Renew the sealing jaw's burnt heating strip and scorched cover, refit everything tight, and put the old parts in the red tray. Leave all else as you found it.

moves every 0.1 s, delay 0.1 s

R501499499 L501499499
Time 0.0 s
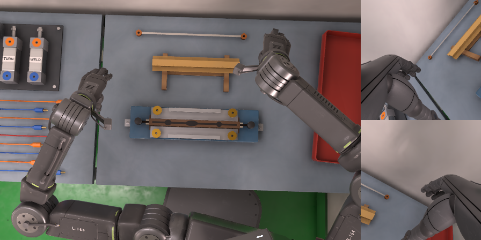C584 R552740319500600500525500597081t513490603i518589604m503590605r489590602l476588586e598694239 L445763298500600500475500403081t513510603i518411604m503410605r489410602l476412586e407751217

hold
Li501500500r500509501l500502501
Lm501500500r500536496l502520506
Li502500500m502500500r502554473l505545497
Lr502544457l506551473
Lr502520462l503532461
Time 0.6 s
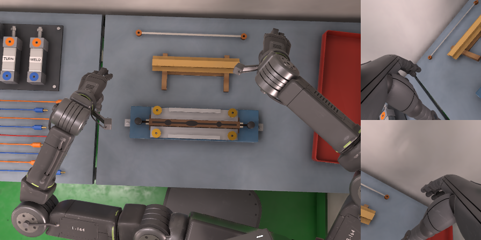C584 R552740319500600500525500597081t513490603i518589604m503590605r489590602l476588586e598694239 L445763298500600500475500403081t513510603i519411604m504410605r489447596l478435591e407751217

Ll502510471
Ll500500486
Lr500499496
Lr500500498l500500498
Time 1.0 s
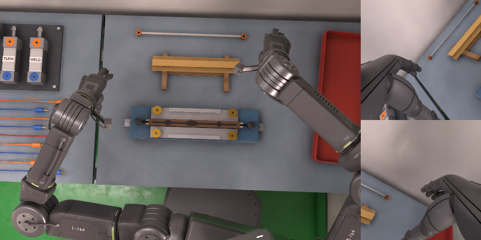C584 R552740319500600500525500597081t513490603i518589604m503590605r489590602l476588586e598694239 L445763298500600500475500403081t513511603i520411604m505410605r491467559l482468553e407751217

Ri501500500r500491501l500498501 Ll500500499
Rm501500500r500464495l502480506 Lr500500499
Ri502500500m502500500r502447473l505455497
Rr502457456l506449473
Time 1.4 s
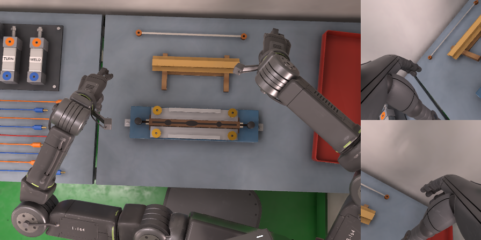C584 R552740319500600500525500597081t513490603i519589604m504590605r489565601l477575591e598694239 L445763298500600500475500403081t513511603i520411604m505410605r492467556l482468550e407751217

Rl503468461
Rl502490471
Rl500500486
Rr500501496
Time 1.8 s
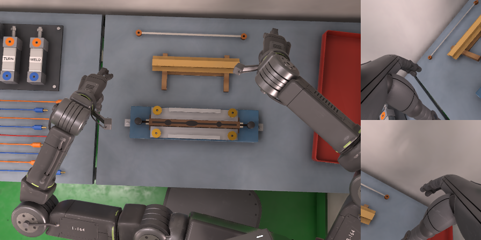C584 R552740319500600500525500597081t513489603i520589604m505590605r491533560l482532554e598694239 L445763298500600500475500403081t513511603i520411604m505410605r491467556l482468550e407751217

Rr500500498l501500498 B496503504
Rr500500498l500500499 B486509514
Rr500500498 B473517526
R495497494r500500499 B462525537
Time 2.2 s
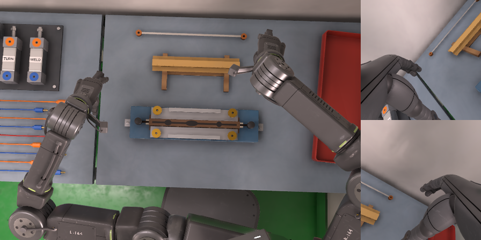C584 R546741318499600499522501597081t513489603i520589604m505590605r491533557l482532551e594694239 L440763294500600499478499402081t513511603i520411604m505410605r491467556l482468550e404751213

B454529544
B451531547
B454529545
B461525538
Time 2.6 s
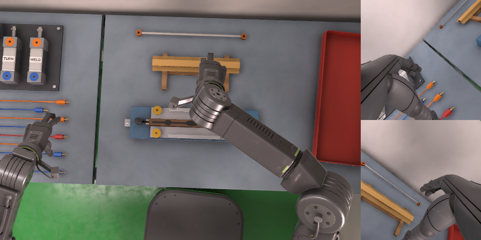C584 R509740300500600500509500600081t513489603i520589604m505590605r491533556l482532550e571693231 L408763263501600500491500400081t513511603i520411604m505410605r491467556l482468550e386752182

B472518528
R505501502 B485509515
hold
hold
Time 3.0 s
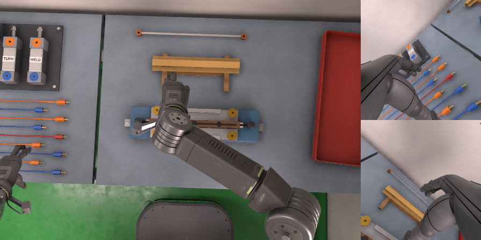C584 R492740290500600500502500600081t513489603i520589604m505590605r491533556l482532550e556694224 L393763246501600500498500400081t513511603i520411604m505410605r491467556l482468550e375751159

hold
hold
hold
hold
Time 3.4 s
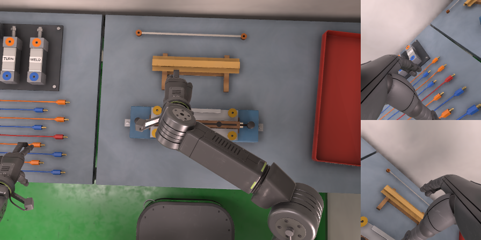C584 R493740291500600500503500600081t513489603i520589604m505590605r491533556l482532550e556694224 L394763248500600500498500400081t513511603i520411604m505410605r491467556l482468550e375751159

hold
L502499500
hold
hold
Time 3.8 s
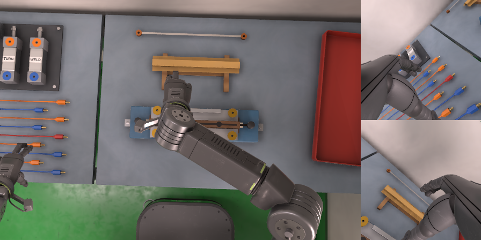C584 R493740291500600500503500600081t513489603i520589604m505590605r491533556l482532550e556694224 L394763247500600500497500400081t513511603i520411604m505410605r491467556l482468550e375751159

hold
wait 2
R501500499500500501500
R497501497499502504500
R492502494497504509500e499500500
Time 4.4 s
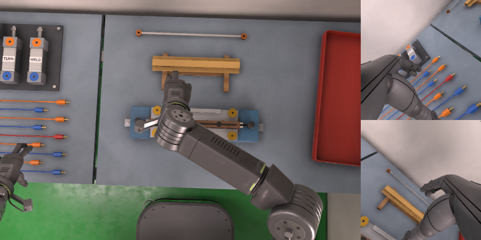C584 R493740291500600500503500600081t513489603i520589604m505590605r491533556l482532550e556694224 L394763247500600500498500400081t513511603i520411604m505410605r491467556l482468550e375751159

R484503491494507516500e498500500
R477504488491511524500e499499499
R470504485488516531500e499499499
R464502483484521538500e500499499
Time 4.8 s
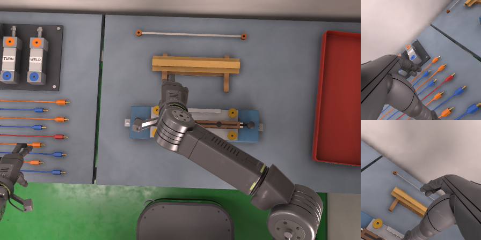C584 R488741289485599495509507599081t513489603i520589604m505590605r491533556l482532550e556693224 L394763247500600500498500400081t513511603i520411604m505410605r491467556l482468550e375751159

R459497481479527545500e500499499
R456492481473533550500e501498499
R456485484466540555500e501498498
R459477489459546559500e501498498
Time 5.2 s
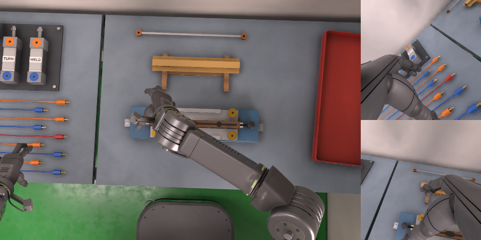C584 R474741283440578486526536590081t513489603i520589604m505590605r491533556l482532550e556693223 L394763247500600500498500400081t513511603i520411604m505410605r491467556l482468550e375751159

R465471497452552562500e502498498
R474467506445557564500e502498498
R486468517438561566500e502497498
R500471527433564569500
